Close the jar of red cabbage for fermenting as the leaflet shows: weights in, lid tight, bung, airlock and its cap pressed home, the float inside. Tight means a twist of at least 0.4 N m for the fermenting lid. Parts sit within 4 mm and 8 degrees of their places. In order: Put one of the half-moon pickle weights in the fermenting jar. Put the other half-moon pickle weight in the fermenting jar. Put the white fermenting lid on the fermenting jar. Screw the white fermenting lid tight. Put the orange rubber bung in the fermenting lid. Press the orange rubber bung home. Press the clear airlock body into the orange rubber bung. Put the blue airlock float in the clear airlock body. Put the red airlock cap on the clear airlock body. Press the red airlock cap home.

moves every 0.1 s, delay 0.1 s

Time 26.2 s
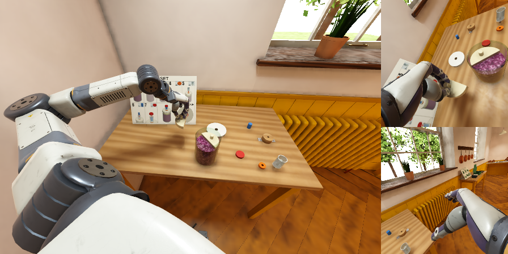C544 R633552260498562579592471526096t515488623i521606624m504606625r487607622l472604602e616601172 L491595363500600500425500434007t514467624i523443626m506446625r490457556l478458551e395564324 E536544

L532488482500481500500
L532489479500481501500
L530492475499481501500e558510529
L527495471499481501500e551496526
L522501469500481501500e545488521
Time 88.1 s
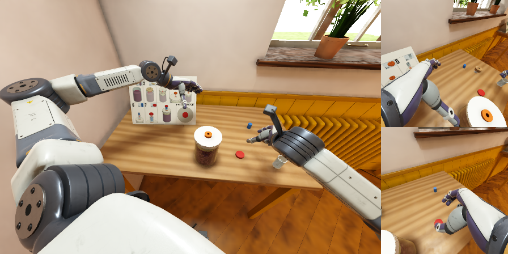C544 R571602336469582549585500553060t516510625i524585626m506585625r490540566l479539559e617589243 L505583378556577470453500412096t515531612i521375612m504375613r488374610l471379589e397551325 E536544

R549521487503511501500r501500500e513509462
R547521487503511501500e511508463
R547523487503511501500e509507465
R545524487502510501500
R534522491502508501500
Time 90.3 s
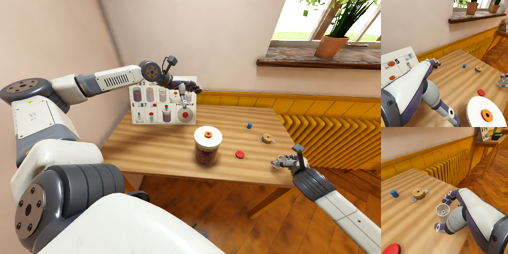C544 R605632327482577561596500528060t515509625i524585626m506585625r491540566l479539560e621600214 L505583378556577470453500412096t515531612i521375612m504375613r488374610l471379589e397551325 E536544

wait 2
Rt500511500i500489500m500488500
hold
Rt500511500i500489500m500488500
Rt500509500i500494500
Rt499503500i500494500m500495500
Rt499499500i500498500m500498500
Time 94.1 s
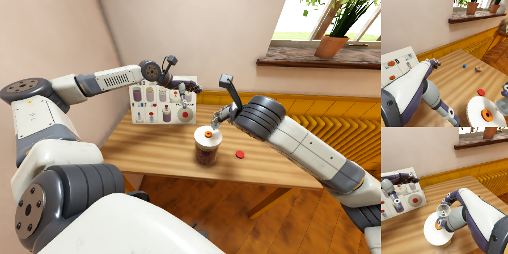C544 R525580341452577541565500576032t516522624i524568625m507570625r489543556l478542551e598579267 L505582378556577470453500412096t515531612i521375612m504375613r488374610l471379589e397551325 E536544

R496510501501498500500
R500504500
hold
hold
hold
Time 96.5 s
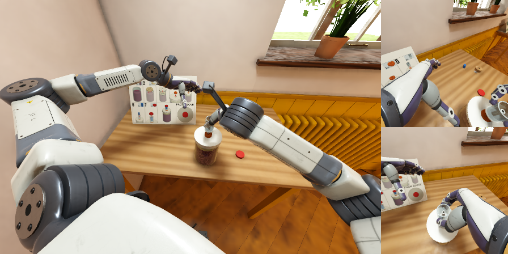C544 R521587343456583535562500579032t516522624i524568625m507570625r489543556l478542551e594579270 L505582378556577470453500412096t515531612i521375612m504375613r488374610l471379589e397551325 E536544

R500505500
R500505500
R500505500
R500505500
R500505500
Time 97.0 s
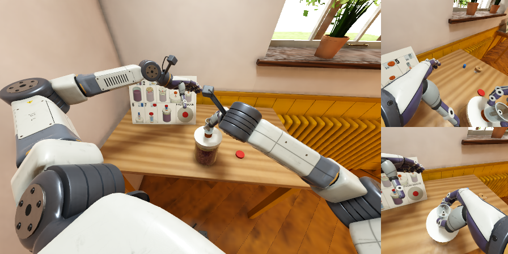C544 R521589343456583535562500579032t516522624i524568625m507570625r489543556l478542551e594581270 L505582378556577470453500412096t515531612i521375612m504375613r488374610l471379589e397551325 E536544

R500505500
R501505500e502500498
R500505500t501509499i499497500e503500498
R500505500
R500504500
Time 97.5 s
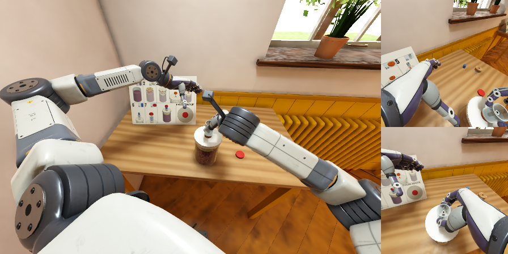C544 R521592343456583535562500578032t516522624i524568625m507570625r489543556l478542551e595582269 L505582378556577470453500412096t515531612i521375612m504375613r488374610l471379589e397551325 E536544

R500500500 L500500500
Rt500510498i500496499m499493497
hold
hold
Rm500494498
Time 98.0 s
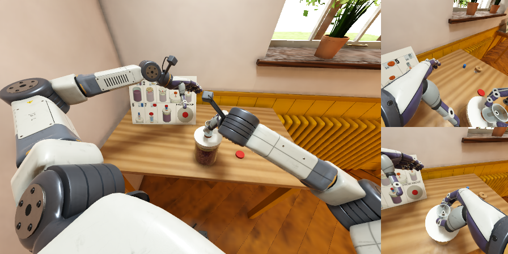C544 R521593343456583535562500578031t517522624i524568625m506569625r489543556l478542551e595582269 L505582378556577470453500412096t515531612i521375612m504375613r488374610l471379589e397551325 E536544

hold
Ri499497499
R500502500t500516496i499494498m500491497
R500505500t500521494i499492498m500489496
R500507500
R500509500t500523494i498490498m499487496
R500510500t500526492i498488497m499486495
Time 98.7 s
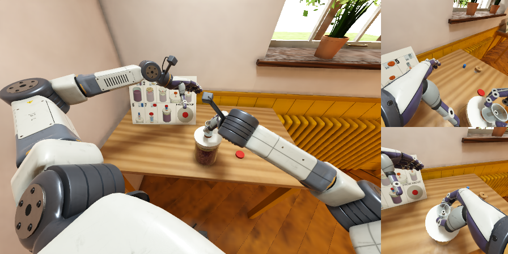C544 R521593343456582536562499579030t517523624i524567625m507569625r489543556l478542551e595583269 L505582378556577470453500412096t515531612i521375612m504375613r488374610l471379589e397551326 E536544

R500511501t500528491i498487496m499484494
R500511501
R501512501t499528491
Rt500529490m500486495
hold
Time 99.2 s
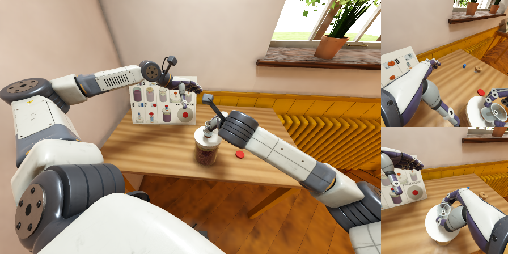C544 R521594343456582536562498579029t518524624i524567625m506569624r489543556l478542551e595583269 L505582378556577470453500412096t515531612i521375612m504375613r488374610l471379589e397551326 E536544

hold
R501501502499500500500
R500499501498500500500
R500498501
R501498500499501500500
R501497500t501525492i498489497m499487496
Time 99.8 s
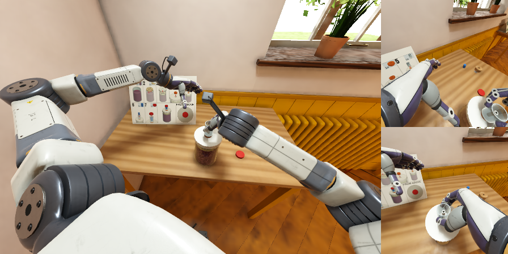C544 R521593343456583535562500579029t518524624i524567625m507569624r489543556l478542551e595583268 L505582378556577470453500412096t515531612i521375612m504375613r488374610l471379589e397551325 E536544

Rt500521494i498491498m499489497l500500499
Rt501524492i498489497m499487496
Rt502528491i498487496m499486495
Rt502529490m500485495
hold
Rt503529490
hold
hold
R500500500
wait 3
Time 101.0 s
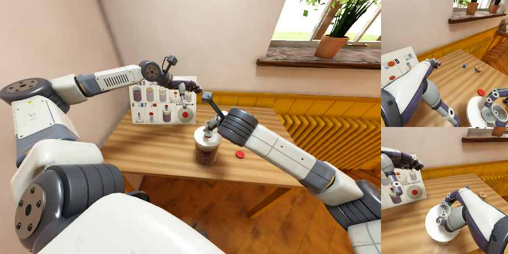C544 R521593343456583535562500578029t517524624i523567625m506569625r489543555l478542550e594583269 L505582378556577470453500412096t515531612i521375612m504375613r488374610l471379589e397551325 E536544

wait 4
R500500500
hold
hold
hold
Rt503524493i499490498m499488496
Rt501509498i500496499m500495499
Rt500499500i500501500m500501500
Rt500497500i500503500m500503500
Rt500496500i499505500m500505500
Rt499492500i500510500m500510500r500499502l500499501
Rt498493500m500507500r500498506l501498505
Rt498496500r500499504l501499504
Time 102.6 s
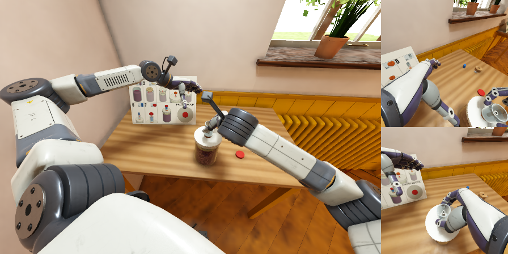C544 R521593343456583535562500578041t517518624i523573625m506575625r489543556l478542551e594583269 L505582378556577470453500412096t515531612i521375612m504375613r488374610l471379589e397551325 E536544

R500499500t499500500r500499507l501499506
R503490498
R506478495r500499505l501499504
R508472494r500500502
R507474494
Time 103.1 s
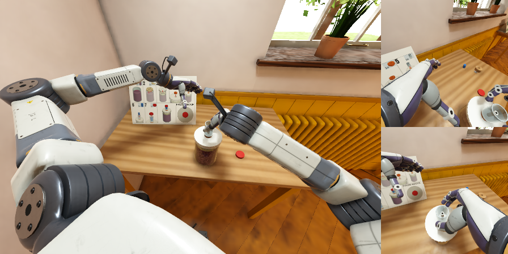C544 R522589342456583535562500578049t515515624i524579625m506579625r490540565l478539558e595581269 L505582378556577470453500412096t515531612i521375612m504375613r488374610l471379589e397551325 E536544

R504483496
hold
hold
hold
Ri500501500m500499500
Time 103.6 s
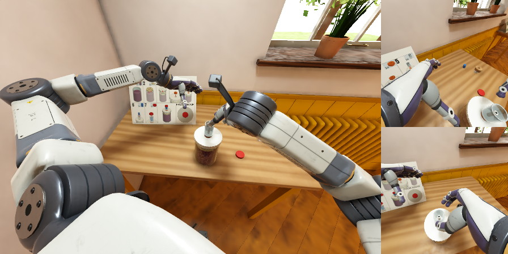C544 R524581341456583535562500578049t515515624i524579625m506579625r490541566l479539559e596577269 L505582378556577470453500412096t515531612i521375612m504375613r488374610l471379589e397551325 E536544

R500500500t499494501i498507502m499489496
Rt499485501i495517501m499475482
Rt500478499i495521499m499468463
Rt501480498i494518497m501477460
Rm501490470
Rt500494499i497504499
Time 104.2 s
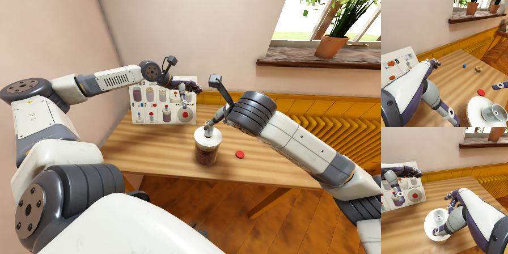C544 R524581341456583535562500578065t515494624i518601625m505545589r490541566l479539559e596577269 L505582378556577470453500412096t515531612i521375612m504375613r488374610l471379589e397551325 E536544

Rm500500494
hold
hold
R503489502t500512502i500490502
R507480506501502500500t500514502i500489502e503487502
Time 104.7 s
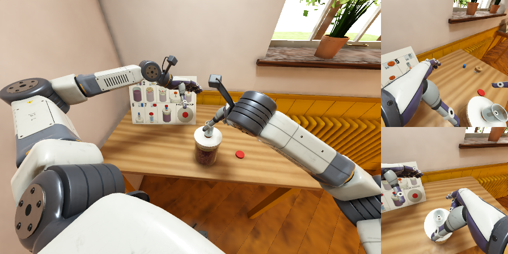C544 R524581341456583535562500578071t515488623i515605624m506544574r490541566l479539559e596577269 L505582378556577470453500412096t515531612i521375612m504375613r488374610l471379589e397551325 E536544

R520486516501504501500t500514501i500487501e507490498
R534500526501505502500i500490500e511500492
R541511531501506502500i500490499e514507488
R541517531502506502500t500503498i500490499
R540521531502506502500t500509500i500490500
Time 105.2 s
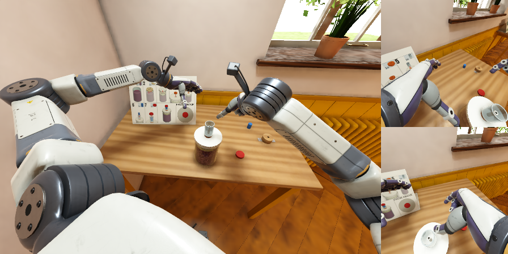C544 R538579352457581540568500573045t515504625i515585625m506544574r490541566l479539559e600575267 L505583378556577470453500412096t515531612i521375612m504375613r488374610l471379589e396551325 E536544

R539523530502506502500t500511500i500494500
R538525529502506501500t500501500i500499500
R537526529502506501500t500506499i500491499m500500499r500500499l500500499e502511494
R537528529503507502500t500502500i500499500m501500500r500500501l500500501e501509496
R536528528503507502500t500504500m501500500r500500501l500500501
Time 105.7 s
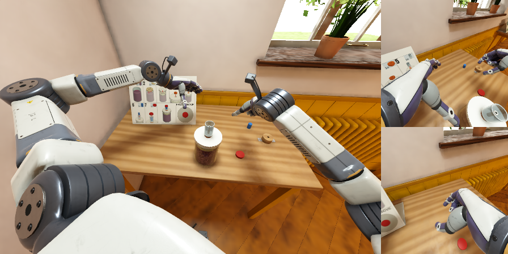C544 R558592368459579546575500566030t515514624i515574625m506544574r490541565l479539559e602581263 L505582378556577470453500412096t515531612i521375612m504375613r488374610l471379589e397551325 E536544

R535530527502507501500t500506500i500497500m500499500r501500500l501500500
R534530527502506501500t500502500i500501500m499500500
R534532527503506501500
R534533527503506502500e489506506
R533535526502507501500r499500500l500500501e486503509
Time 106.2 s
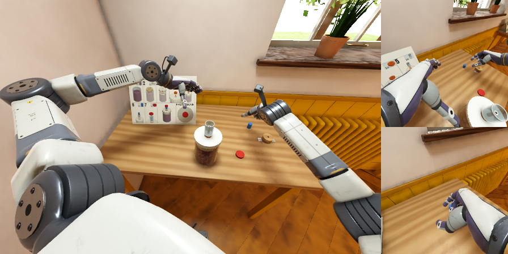C544 R577608382463576554582500557027t515518624i515576625m506544574r491541566l479539559e599586264 L505582378556577470453500412096t515531612i521375612m504375613r488374610l471379589e397551325 E536544

R532534526502507501500
R530536525503506501500
R527536524503506501500e475493519
R520531517502505501500e477489518
R513521511502504500500e480490514
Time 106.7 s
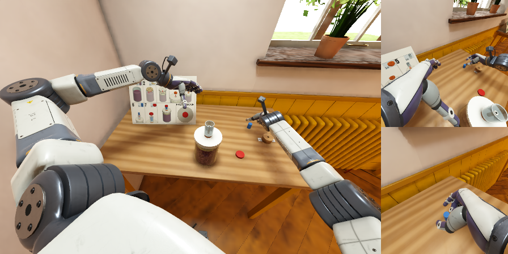C544 R593626395467573560588500548028t515517624i515576625m506544574r490541566l479539560e589586270 L505582378556577470453500412096t515531612i521375612m504375613r488374610l471379589e397551325 E536544

R506513505e487495509
R502505503e493497505
R500502501500501500500e497498502
hold
R500500500
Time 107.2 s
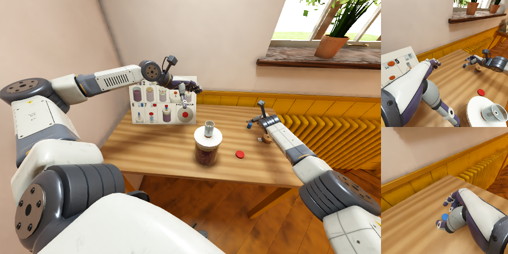C544 R596631397469572562589500545028t515517624i515576625m506544574r490541566l479539560e583583275 L505582378556577470453500412096t515531612i521375612m504375613r488374610l471379589e397551325 E536544

hold
hold
R499506500
R499512499500500501500
R499516499e492501503
R500515500e490500504
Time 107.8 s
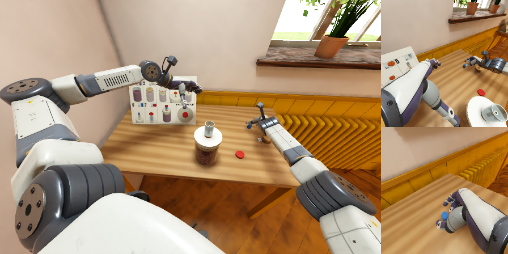C544 R596635397468572562589501545028t515517624i515576625m506544574r490541566l479539560e582584275 L505583378556577470453500412096t515531612i521375612m504375613r488374610l471379589e397551325 E536544

R500510500
R499507500
R500503500
hold
hold
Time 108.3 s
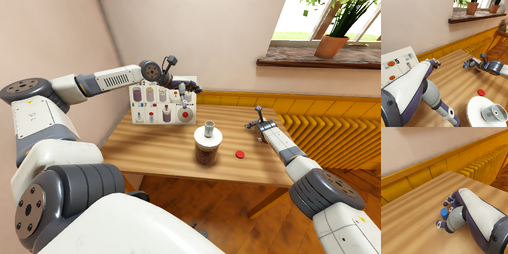C544 R596639397468572562589500545028t515517624i515576625m506544574r490541566l479539560e578584276 L505582378556577470453500412096t515531612i521375612m504375613r488374610l471379589e397551325 E536544

hold
hold
R501500500
R502500500
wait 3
Rt500512500i500489500
hold
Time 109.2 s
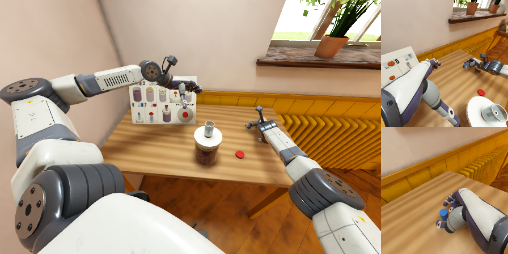C544 R596639397468572562589500545028t515517624i515576625m506544574r490541566l479539560e578584276 L505582378556577470453500412096t515531612i521375612m504375613r488374610l471379589e397551325 E536544

Rt500512500i500489500
Rt500503499i500498499
Rt500506498i500493498m500500498r500500498l500500498
Rt501509497i501491497m501500497r500500497
Rt500505499i500495499l501500497
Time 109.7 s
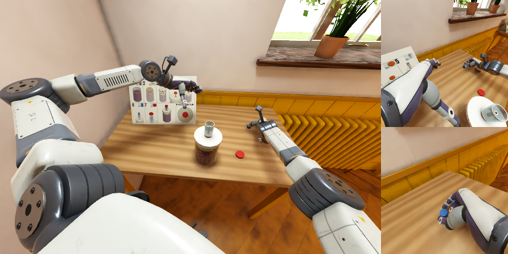C544 R596639397468572562589500545010t515530624i516565625m506544574r490541565l479539559e578584276 L505582378556577470453500412096t515531612i521375612m504375613r488374610l471379589e397551325 E536544

Rm500500497r500500497
Rm500500497r500500497l501500497
Ri501495499m500500497
Rt501505499m500500497r500500497l500500498
R500495500t501506499m500500497l500501498
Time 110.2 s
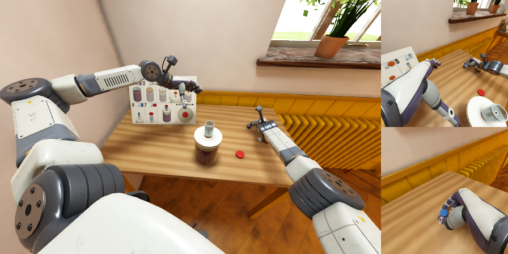C544 R596639397468572562589500545009t515530624i515564625m507544569r490540561l479539555e578584276 L505582378556577470453500412096t515531612i521375612m504375613r488374610l471379589e397551325 E536544

R500487500i501494499m500500497r500501498
R495478496500499500500r500501498
R485471489500496500500t500506498m500501498l500501499
R479468483500495500500t501508498i501492498m500501498r500501498
R472466479500494500500t501509498i501491498l500501499
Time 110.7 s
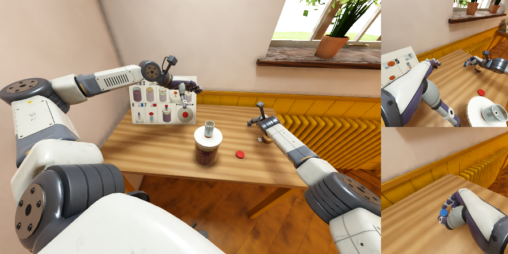C544 R593631395467572561588500547009t515530624i516564625m507544565r490541558l479540553e588583272 L505582378556577470453500412096t515531612i521375612m504375613r488374610l471379589e397551325 E536544

R466465476500494500500t501510497i501490497r500501499l500501499e530491482
R462465474500494500500i501489497r500501499l500501499
R462467472499493500500
R462468472499493500500
R461469472500493501500e513489492
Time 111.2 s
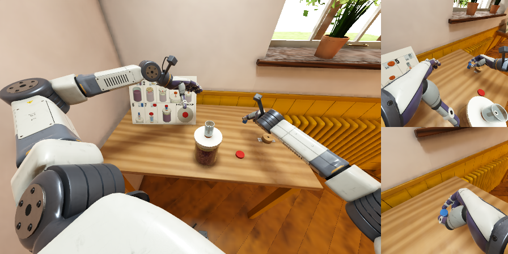C544 R576613382462572558583500556008t515531624i515564625m507545563r490542556l478542551e603580263 L505582378557577470453500412096t515531612i521375612m504375613r488374610l471379589e397551325 E536544

R460470472500493501500e510487495
R460470472499493500500e507486498
R461470472499493500500e504488500
R460470472499493500500e502487502
R460469472500493500500e500485504
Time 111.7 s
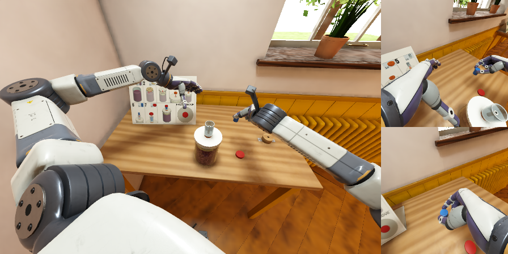C544 R556597368455572553576500565008t515531624i515563625m507545563r490542556l478542551e608574260 L505583378556577470453500412096t515531612i521375612m504375613r488374610l471379589e397551325 E536544

R459469472500493500500
R459470472499493501500
R460470472499493501500
R460471472499494500500e491481511
R460474472500494500500e489480512
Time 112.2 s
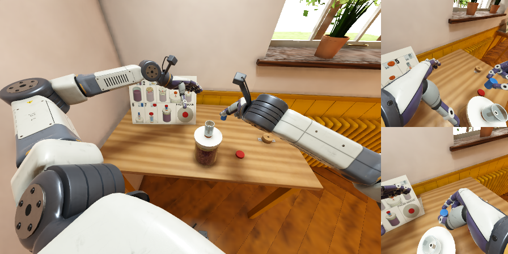C544 R535581353449572547568501573008t515531624i515563625m507545563r490542556l478542551e607567264 L505582378556577470453500412096t515531612i521375612m504375613r488374610l471379589e397551325 E536544

R469488479500495500500e492491508
R480502486500496500500
R491507494
R498506498
R500503500499499500500
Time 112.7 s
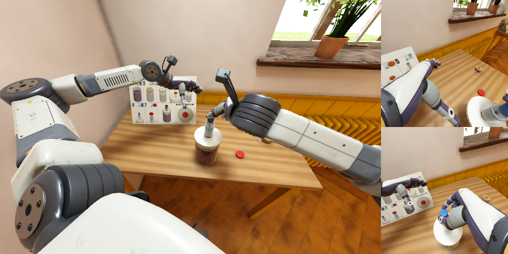C544 R521576343446572544563500578008t515531624i515563625m507545563r490542556l478542551e603563267 L505582378556577470453500412096t515531612i521375612m504375613r488374610l471379589e397551326 E536544

hold
hold
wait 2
R500501501
R500503501
R500507501t500510498
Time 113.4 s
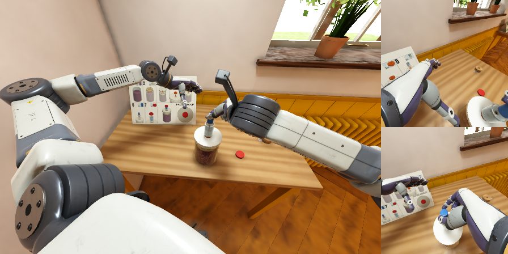C544 R521577343446572543562501578008t515531624i515563625m507545563r490542556l478542551e603564267 L505582378556577470453500412096t515531612i521375612m504375613r488374610l471379589e397551325 E536544

R500510500
R500511500
R500512500
R500511500
R500509500
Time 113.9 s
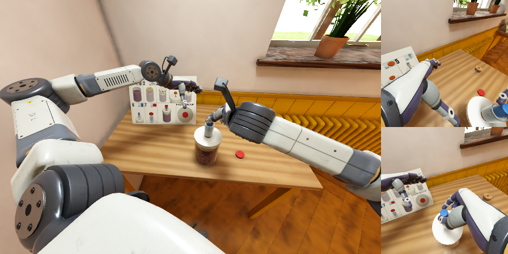C544 R521582343446572542562501578008t515531624i515563625m507545563r490542556l478542551e603567267 L505582378556577470453500412096t515531612i521375612m504375613r488374610l471379589e397551325 E536544

R500507500
R500505500
hold
hold
hold
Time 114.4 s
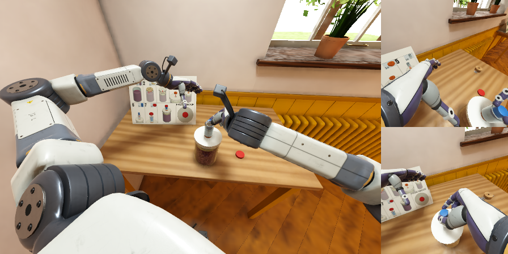C544 R521585343446572542562501578008t515531624i515563625m507545563r490542556l478542551e603569266 L505582378556577470453500412096t515531612i521375612m504375613r488374610l471379589e397551325 E536544

Rt500505499i501495499
Rt500501500i500499500
Rt500498500i500502500
Rt500497500i500503500
hold
hold
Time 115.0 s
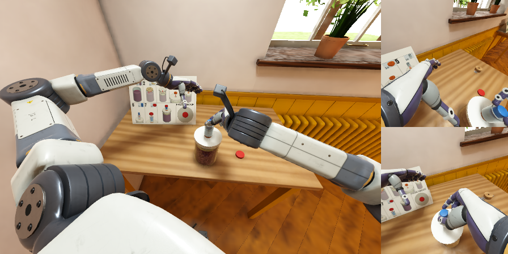C544 R521585343446572543562501578012t514528625i515566625m507545563r490542556l478542551e603569266 L505582378556577470453500412096t515531612i521375612m504375613r488374610l471379589e397551325 E536544

Rt501498500m500499505r500499502l501498502
Rm500498507r500498506l500499502
Rm500498507r500500505l500498505
Rr500499503l500500504
Ri500501500m500500502r500500502l500499502
